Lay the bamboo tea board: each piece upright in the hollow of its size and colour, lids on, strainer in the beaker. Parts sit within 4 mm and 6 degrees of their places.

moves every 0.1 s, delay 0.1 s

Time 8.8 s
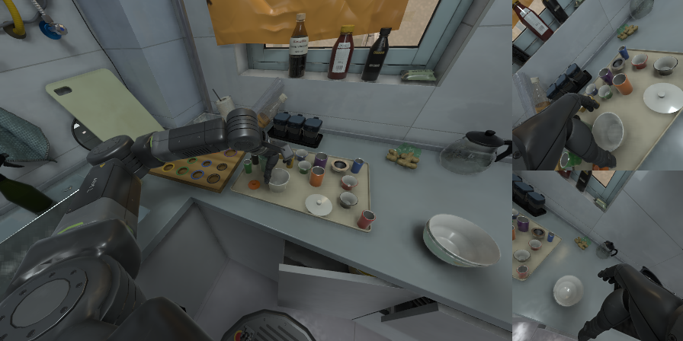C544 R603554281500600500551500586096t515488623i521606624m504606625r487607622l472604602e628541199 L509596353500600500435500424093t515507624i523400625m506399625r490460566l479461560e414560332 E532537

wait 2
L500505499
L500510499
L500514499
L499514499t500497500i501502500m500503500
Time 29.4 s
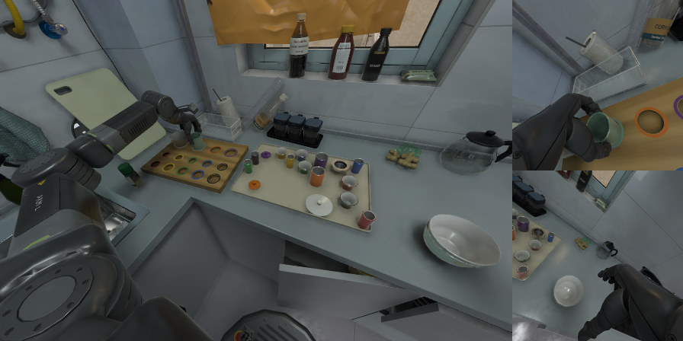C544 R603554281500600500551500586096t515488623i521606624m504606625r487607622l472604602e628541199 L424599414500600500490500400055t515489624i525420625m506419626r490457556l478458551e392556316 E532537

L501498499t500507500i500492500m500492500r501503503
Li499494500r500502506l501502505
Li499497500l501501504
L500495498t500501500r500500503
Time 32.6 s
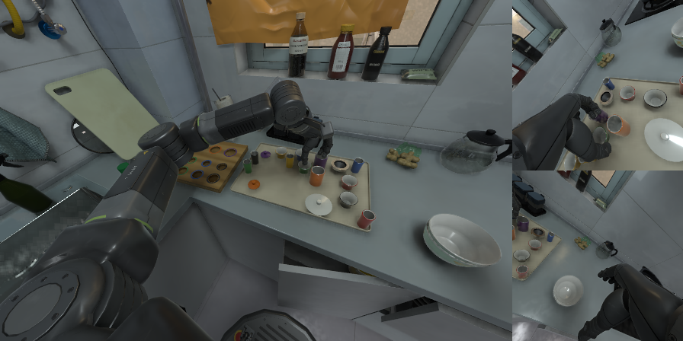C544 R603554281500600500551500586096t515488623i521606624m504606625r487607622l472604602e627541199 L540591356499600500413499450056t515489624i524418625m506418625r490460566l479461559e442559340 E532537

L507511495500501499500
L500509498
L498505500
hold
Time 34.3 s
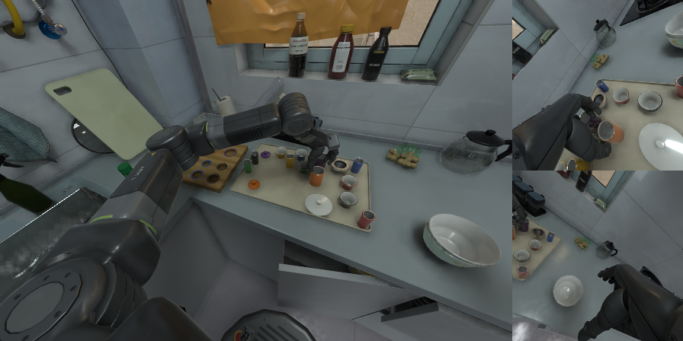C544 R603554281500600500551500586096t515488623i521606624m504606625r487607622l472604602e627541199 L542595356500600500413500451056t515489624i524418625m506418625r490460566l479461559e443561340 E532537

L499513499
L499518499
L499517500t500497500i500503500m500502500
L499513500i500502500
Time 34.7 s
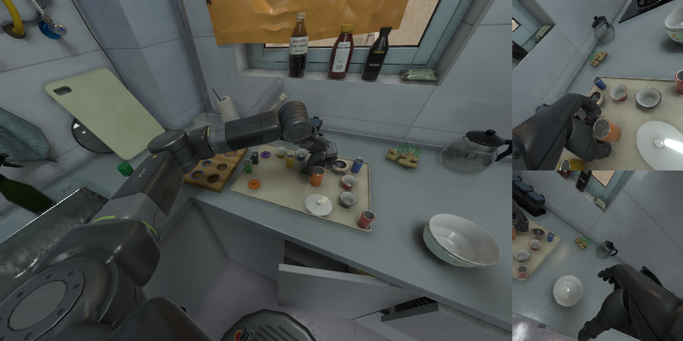C544 R603554281500600500551500586096t515488623i521606624m504606625r487607622l472604602e627541199 L542601356500600500413500451055t515488625i523419625m506419625r490460566l479461559e442564340 E532537

L499509499t500492499i500504500m500504499r500499498l500499498
Lt500498500i500501500m500501500r500499500l500499500
Lt500501500r500500501l500500501
hold
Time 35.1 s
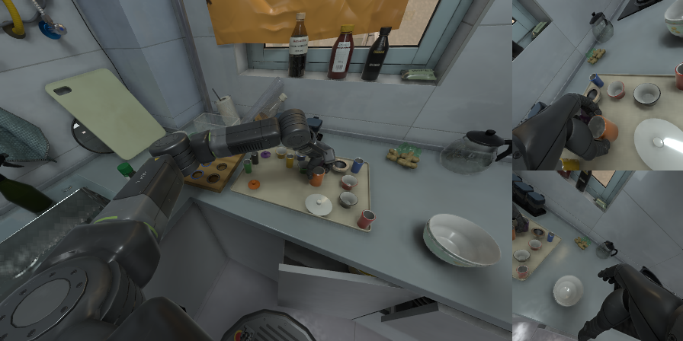C544 R603554281500600500551500586096t515488623i521606624m504606625r487607622l472604602e627541199 L542604356500600500413500451049t515485624i524421625m506421625r490460566l479461560e442565340 E532537

L499499500t500495500i500506500m500506500
Lt500489500i500511500m500511500
Lt500496500i500501500m500501500r500500499
Lt500493499i500502500m500502499r500500498l500500498
Lt501487497i499504499m500505498r500500497l501500497
Li499507499m500507498r500500497
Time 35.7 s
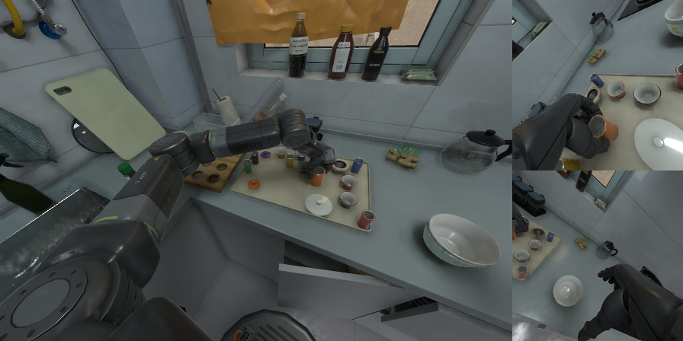C544 R603554281500600500551500586096t515488623i521606624m504606625r487607622l472604602e627541199 L542604356500600500413500451039t515479624i524426626m506425625r490460565l478461559e442565340 E532537

L499497499t501487498i499508499m500509498r500500497l501499497
L499494499r500500497
L499488500r500500497l500500498
L500482500t501486497r500500497l500500498
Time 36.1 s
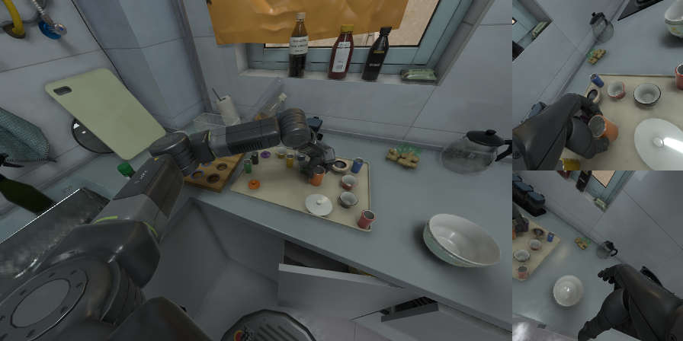C544 R603554281500600500551500586096t515488623i521606624m504606625r487607622l472604602e627541199 L542603356500600500413500451037t515479624i523427626m506427625r490460561l479460555e442564340 E532537

L500481499
L499485499t501485497r500499497l500499498
L499490499
hold
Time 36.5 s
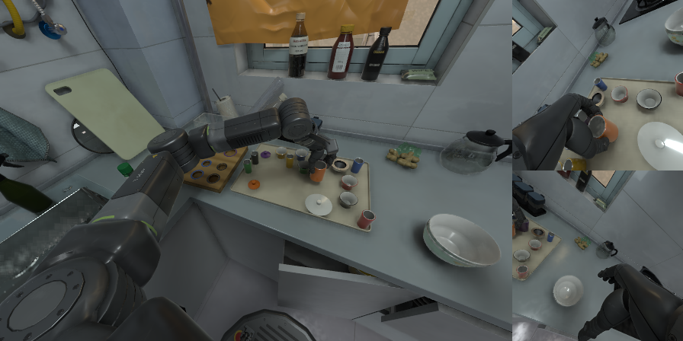C544 R603554281500600500551500586096t515488623i521606624m504606625r487607622l472604602e627541199 L542597356500600500413500451037t515479624i523427626m506427625r490459558l479460553e443562340 E532537

Lr500499499l500499499
hold
hold
L497493501r499499499
L493487503
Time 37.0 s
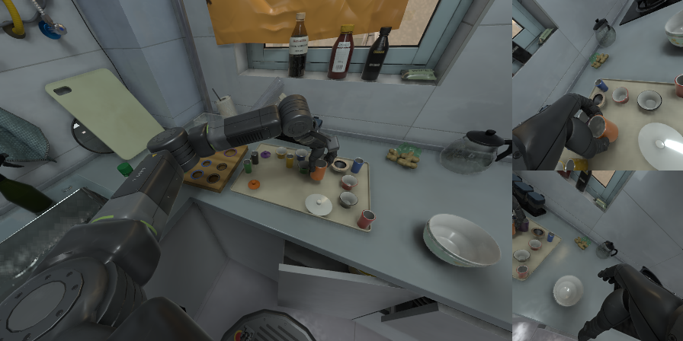C544 R603554281500600500551500586096t515488623i521606624m504606625r487607622l472604602e627541199 L542595356500600500413500451037t515479624i523427626m506427625r490458556l478459551e443561340 E532537

L481481509500497500500e486488499
L469480515500494500500
L458481521500492500500
L451487524500490500500
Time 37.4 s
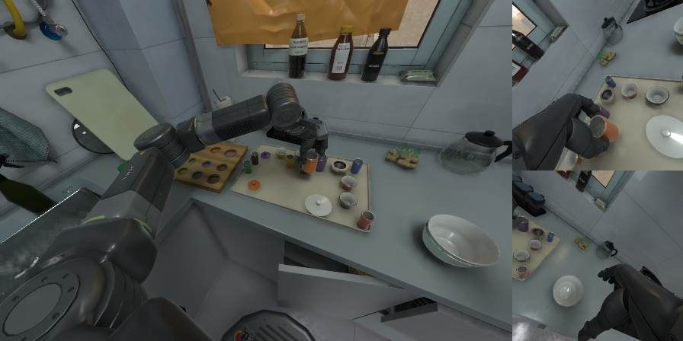C544 R603555281500600500551500586096t515488623i521606624m504606625r487607622l472604602e627541199 L531588362500600500417500445037t515479624i523427626m507427625r490458556l478458551e434558339 E532537

L449492526500489500500
L449495526500488500500
L449497526500488500500e464496487
L448498526500487500500
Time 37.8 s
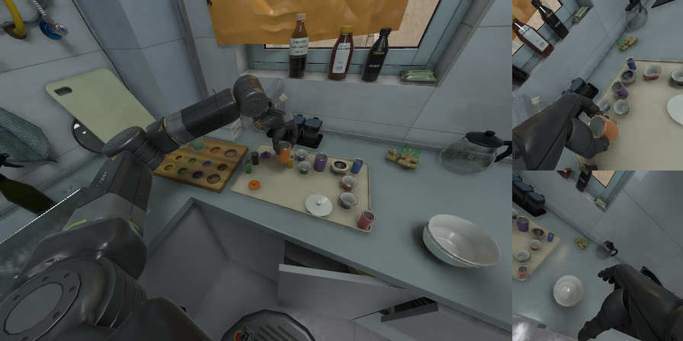C544 R603554281500600500551500586096t515488623i521606624m504606625r487607622l472604602e627541199 L510586372500600500427500432037t515479624i523427626m506427625r490458556l478458551e418557334 E532537

L449499525500487500500
L450500525500487500500
L449500526500486500500
L449500526500486500500
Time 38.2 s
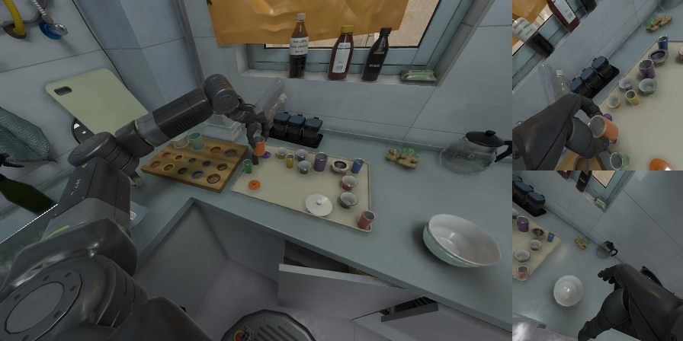C544 R603554281500600500551500586096t515488623i521606624m504606625r487607622l472604602e628541199 L489586383501600500442500419037t515479624i523427626m507427625r490458556l478458551e406556328 E532537

L449501525500487500500
L449502525500487500500
L449502526500488500500
L450503525500488500500e486495489
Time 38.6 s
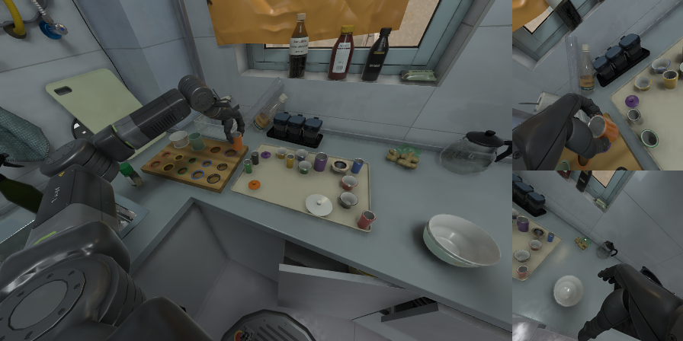C544 R603554281500600500551500586096t515488623i521606624m504606625r487607622l472604602e628541199 L468588394501600499458500409037t515479624i523427626m506427625r490458556l478458551e398556322 E532537

L451505525500489500500
L452507524500490500500
L461510519500492501500
L472512513501495501500
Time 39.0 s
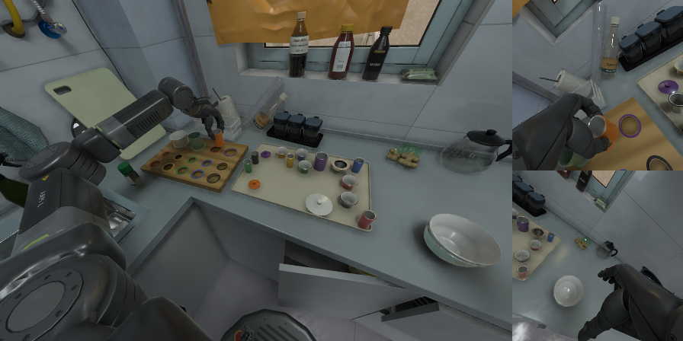C545 R603554281500600500551500586096t515488623i521606624m504606625r487607622l472604602e628541199 L448591403502600499471499404037t515479624i523427626m506427625r490458556l478458551e394555318 E532537

L486512506
L495510502500499500500
L500506499
L501502499
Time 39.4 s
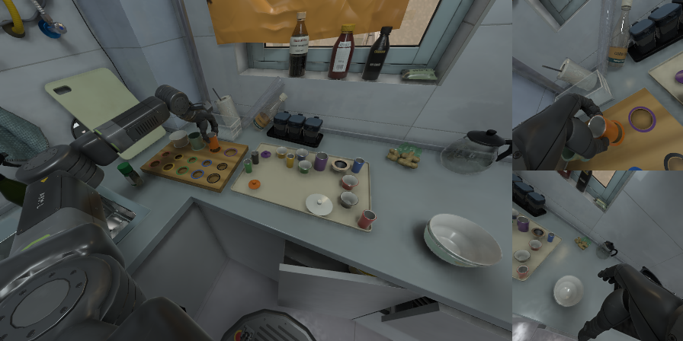C545 R603554281500600500551500586096t515488623i521606624m504606625r487607622l472604602e628541199 L444596406501600499473499404037t515479624i523427626m506427625r490458556l478458551e394556318 E532537

L501500498501500500500
hold
hold
hold
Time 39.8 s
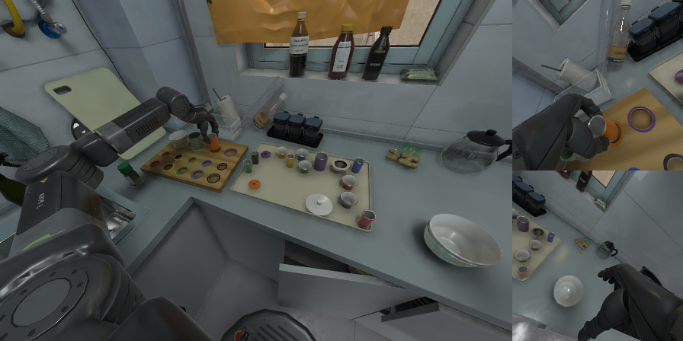C545 R603554281500600500551500586096t515488623i521606624m504606625r487607622l472604602e628541199 L445596405501600499473500404037t515479624i523427626m507427625r490458556l478458551e393556317 E532537

hold
hold
L501498498
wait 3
L500502499
L500505498
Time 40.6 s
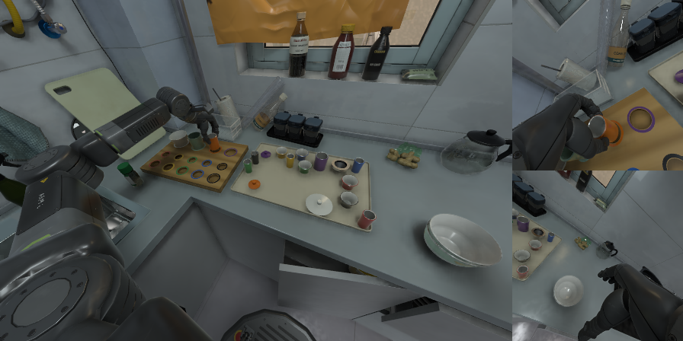C545 R603554281500600500551500586096t515488623i521606624m504606625r487607622l472604602e628541199 L445596405501600500473500404037t515479624i523427626m506427625r490458556l478458551e393556317 E532537

L500508498
L500507499
L500506499
L500504499t500489498i500505499m500505499r500499500
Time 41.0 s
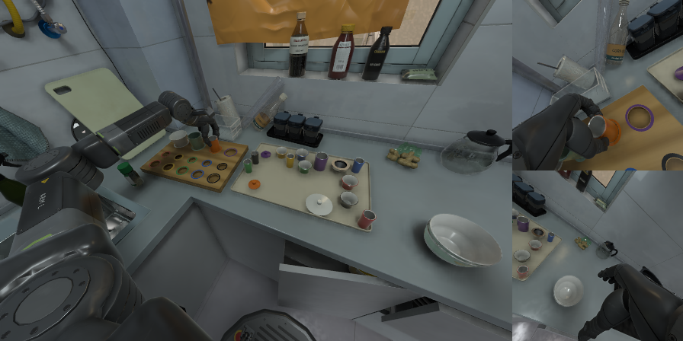C545 R603554281500600500551500586096t515488623i521606624m504606625r487607622l472604602e628541199 L445600405501600499473500404037t515479624i523427626m506427625r490458556l478458551e393556317 E532537

L501502499t500496500i500502500m500502500r500499500
L500500499t500501500i500499500m500499500r500501500
L500499498t500501500i500499500r500501500
Lt500501500i500498500m500498500
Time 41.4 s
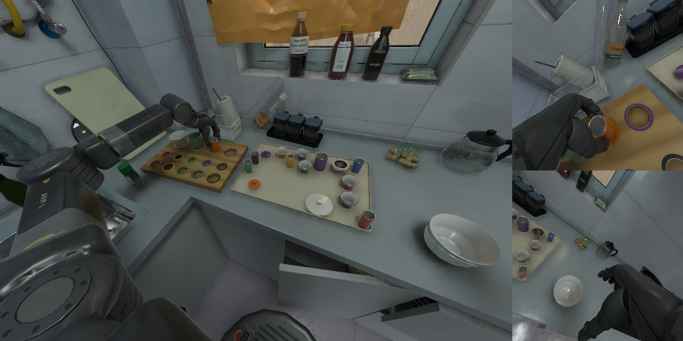C545 R603554281500600500551500586096t515488623i521606624m504606625r487607622l472604602e628541199 L445601405501600499473500404040t515481625i524426626m507426626r490458556l478458551e393557317 E532537

Lt500502500i500497500m500498500
Lt500506500i500494500m500495500r500500501l500501501
Lt500507500i500493500m500494500r500502503l500501504
Lr500501506l500501503
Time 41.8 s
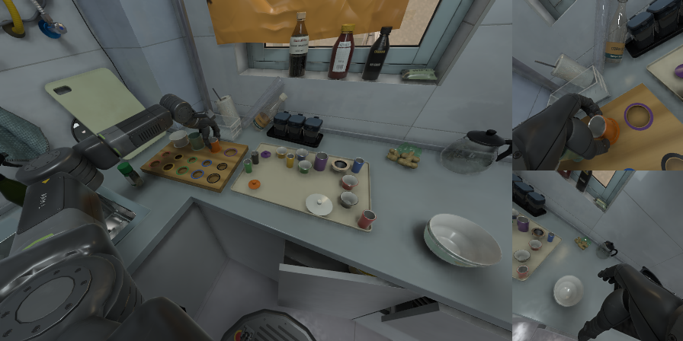C545 R603554281500600500551500586096t515488623i521606624m504606625r487607622l472604602e628541199 L445601405501600499473500404048t515485625i524421626m507422626r490458557l478459552e393557317 E532537

Lr500501504l501502503
Ll501502503
L500495499r500500502l501501503
L500489499r500500502
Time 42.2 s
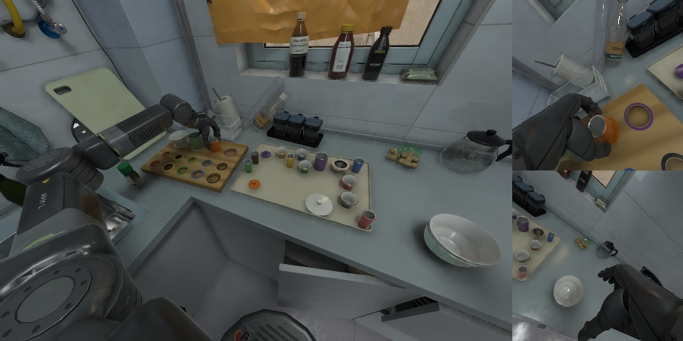C545 R603554281500600500551500586096t515488623i521606624m504606625r487607622l472604602e628541199 L445601405501600499473500404055t515488625i524418626m507418626r490460562l479461557e393557317 E532537

L502482499r500500502l500500502
L506477497r500500502
L516477494500502500500r500500502
L530481489500503500500
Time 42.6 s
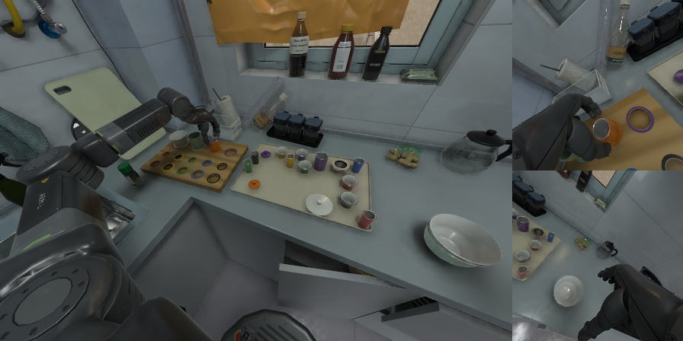C545 R603554281500600500551500586096t515488623i521606624m504606625r487607622l472604602e628541199 L446594405501600500473500404055t515488625i524418626m507418626r490460565l478462559e394556318 E532537

L543486486500504500500
L550490483500505500500
L553492482500506501500e519498515
L554494482500507500500
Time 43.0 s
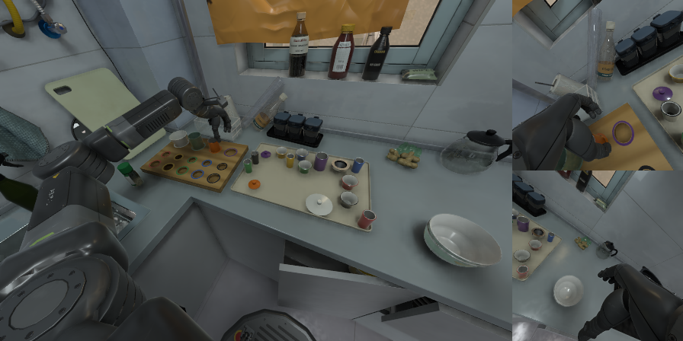C545 R603554281500600500551500586096t515488623i521606624m504606625r487607622l472604602e628540199 L464589399501600499467500406055t515488625i524418626m507418626r490460566l478462559e401556324 E532537

L553494483500507500500
L554496482500507500500
L554496482500507500500
L555497482500508500500
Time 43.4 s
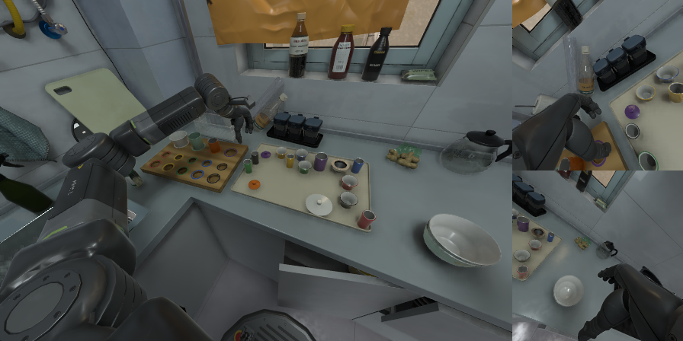C544 R603554281500600500551500586096t515488623i521606624m504606625r487607622l472604602e628541199 L486588393501600499458500409055t515488625i524418626m507418626r490460566l478462559e412557331 E532537

L554497482500508500500e535499516
L553497482501507500500e535497514
L554498482501507500500e537498513
L554499482500507500500
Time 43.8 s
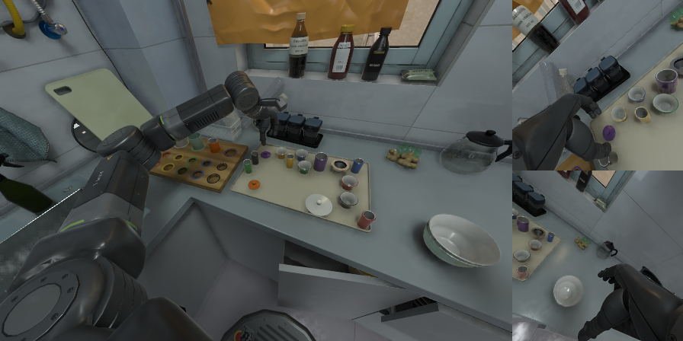C544 R603554281500600500551500586096t515488623i521606624m504606625r487607622l472604602e627541199 L509587386500600500448500414055t515488625i524418626m507418626r490460566l478462559e426556337 E532537

L554500482500507500500
L553500483500507500500
L552501483500506500500
L551503483501506499500e541500502
